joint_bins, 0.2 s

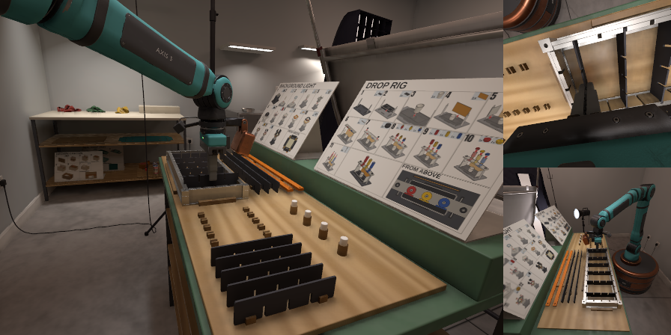R joints -28 3 106 0 71 38, 600 290 70, 1 0 -100, 18 98 0, 2. Camera 314 -360 299, 52 81 -27, 85 -53 5

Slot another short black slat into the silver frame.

128 129 131 129 125 128 0
